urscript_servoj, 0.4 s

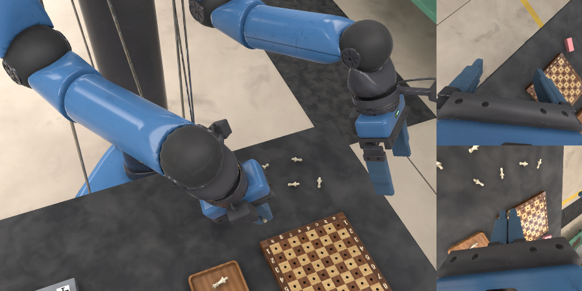R joints -40 23 79 24 -86 38, 438 208 78, -8 47 -88, -6 88 47, 6. L joints 36 -12 122 0 -79 -165, 397 444 90, 42 30 -85, 74 -65 13, 94. Torso joints 704. Camera 760 85 696, -60 10 -79, 16 99 0
servoj([-0.7065, 0.3951, 1.3764, 0.4171, -1.5063, 0.6611]) # right
rq_move(239) # right
servoj([0.6222, -0.2008, 2.1272, -0.0020, -1.3807, -2.8770]) # left
rq_move(0) # left
set_torso([0.704])

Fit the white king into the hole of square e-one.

servoj([-0.8429, 0.4029, 1.3421, 0.1591, -1.2983, 0.2494]) # right
rq_move(241) # right
